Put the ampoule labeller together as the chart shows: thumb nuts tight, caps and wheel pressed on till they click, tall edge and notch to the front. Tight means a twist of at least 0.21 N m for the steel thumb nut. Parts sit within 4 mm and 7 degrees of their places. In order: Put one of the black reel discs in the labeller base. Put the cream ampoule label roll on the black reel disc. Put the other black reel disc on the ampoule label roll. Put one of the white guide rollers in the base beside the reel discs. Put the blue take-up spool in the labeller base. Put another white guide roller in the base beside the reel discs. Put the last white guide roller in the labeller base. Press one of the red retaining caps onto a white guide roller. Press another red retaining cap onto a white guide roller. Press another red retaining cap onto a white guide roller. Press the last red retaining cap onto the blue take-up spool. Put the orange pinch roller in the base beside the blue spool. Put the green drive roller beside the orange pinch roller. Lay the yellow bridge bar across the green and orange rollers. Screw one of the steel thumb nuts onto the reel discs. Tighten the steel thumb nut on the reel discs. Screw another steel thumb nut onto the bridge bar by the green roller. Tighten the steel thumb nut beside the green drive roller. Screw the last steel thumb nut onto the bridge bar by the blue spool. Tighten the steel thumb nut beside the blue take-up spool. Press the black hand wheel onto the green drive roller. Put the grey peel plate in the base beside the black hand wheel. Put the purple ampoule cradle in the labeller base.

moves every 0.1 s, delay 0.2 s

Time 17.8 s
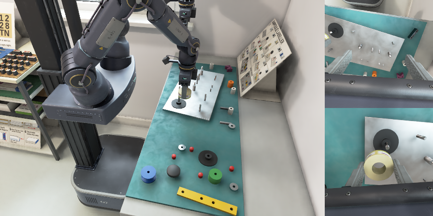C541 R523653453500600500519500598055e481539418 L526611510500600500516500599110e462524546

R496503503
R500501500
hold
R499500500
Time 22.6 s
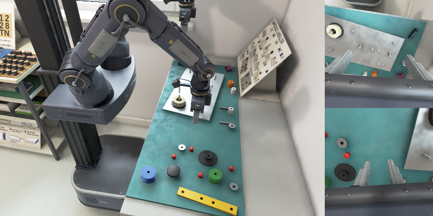C541 R534657411499600500519500598034e480543397 L526611510500600500516500599110e462524546

R515520450
R510519466
R505516481
R502508493
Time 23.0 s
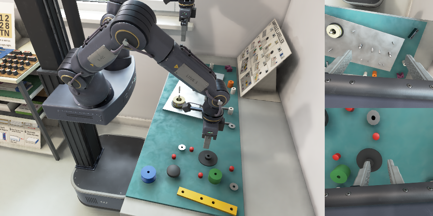C541 R542664387499600501519500598034e483553386 L526611510500600500516500599110e462524546

hold
hold
R499499501
hold
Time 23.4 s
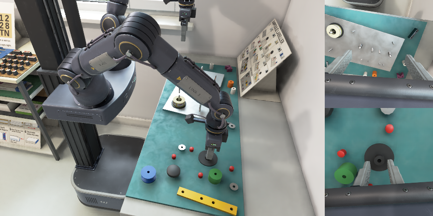C541 R543669382499600500519500598034e485557383 L526611510500600500516500599110e462524546

hold
hold
R499499501
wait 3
R499506501
R499514501
R499515500
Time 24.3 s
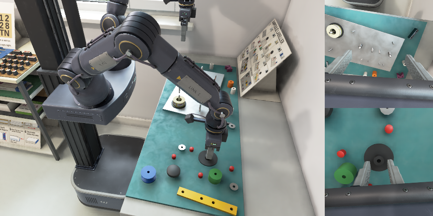C541 R543669382499600500519500598034e485557384 L526611510500600500516500599110e462524546

R499512500
hold
R499501500
hold
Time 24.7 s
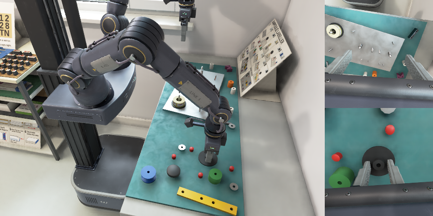C541 R543674382499600500519500598034e488560383 L526611510500600500516500599110e462524546

R499500500500500499466
hold
hold
hold
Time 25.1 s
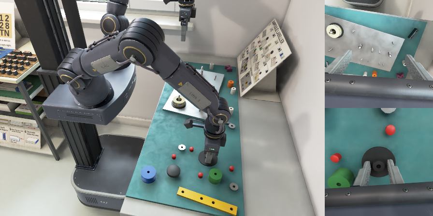C541 R543675382500600500519500598034e488561383 L526611510500600500516500599110e462524546

hold
hold
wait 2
R498490503
R496481509
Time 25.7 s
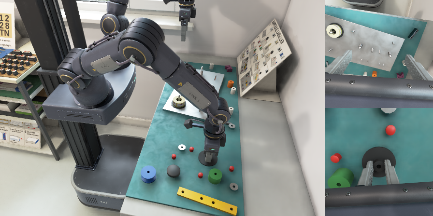C541 R543675382500600500519500598023e488561383 L526611510500600500516500599110e462524546

R492475525
R487475541
R484477551
R482480555
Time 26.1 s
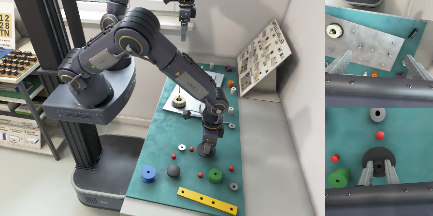C541 R541667389501600500519500598023e485555386 L526611510500600500516500599110e462524546

R482482558
R482484557
R481486558
R480487558
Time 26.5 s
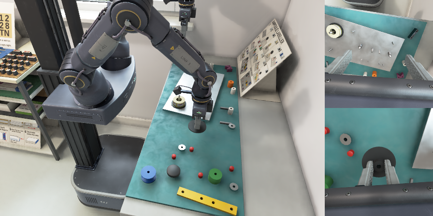C541 R534659413501600500519500598023e482545397 L526611510500600500516500599110e462525546

R480489559e498491526
R481491558
R482493555500500501500
R483496550
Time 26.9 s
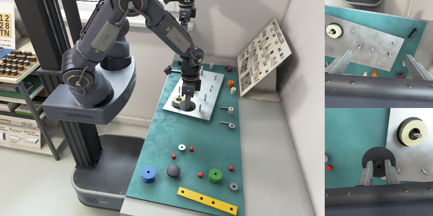C541 R526654437501600500520500598023e479539409 L526611510500600500516500599110e462524546

R488500538
R492504524
R495505512
R498504503
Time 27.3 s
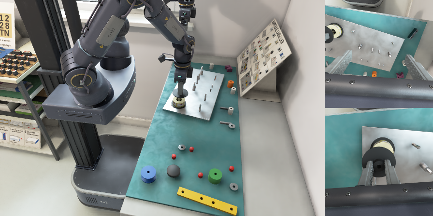C541 R520654456500600499520501598023e480537421 L526611510500600500516500599110e462524546

hold
hold
R499499500
hold
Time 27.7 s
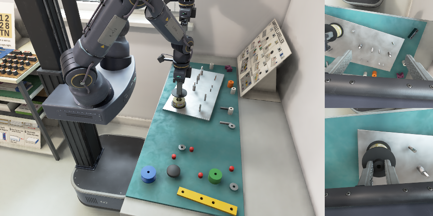C541 R520655458500600500520500598023e481538423 L526611510500600500516500599110e462524546

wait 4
R499499498
hold
hold
R499500500
hold
hold
R499501500
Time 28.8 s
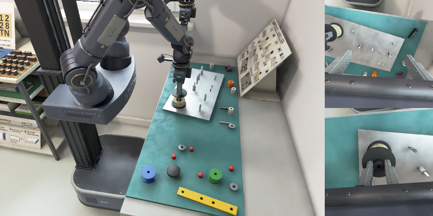C541 R520655458500600500520500598023e481538423 L526611510500600500516500599110e462524546

R499502500
R499504500
R499504499
R499503499
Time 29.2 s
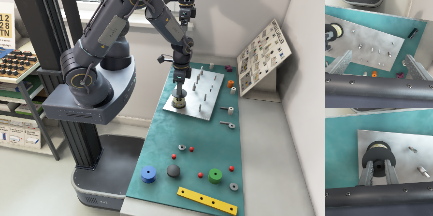C541 R520656458500600500520500598023e481538423 L526611510500600500516500599110e462524546

R499502499
R499502500
hold
hold
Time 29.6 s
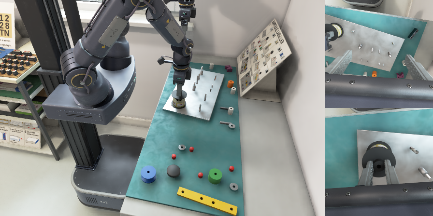C541 R520658458500600500520500598023e482539424 L526611510500600500516500599110e462524546

hold
R499507499
R499515499
R499516499
R499512500500500500515
